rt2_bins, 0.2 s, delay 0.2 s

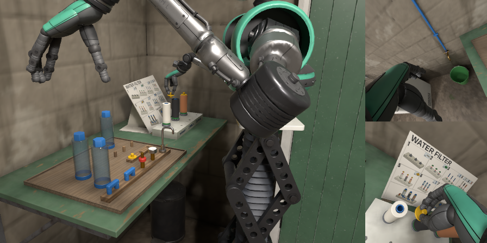R 355 -598 224, 1 1 -100, 87 -49 1, 6, tips 14 36 124, 23 57 125, 6 57 125, -10 43 56, -22 42 51. L 418 426 462, 0 0 -100, -100 0 0, 96, tips 15 12 123, 21 -106 124, 4 -106 125, -13 -107 122, -28 -104 102. Base. Camera 173 944 542, 7 -95 -30, -100 -8 1

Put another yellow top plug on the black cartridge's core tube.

0 123 112 123 128 128 128 255 128 128 128 128 128 128 128 128 128 128 128 128 128 128 128 128 128 128 128 128 128 0 128 128 128 128 128 128 128 128 128 128 128 128 128 128 128 128 128 128
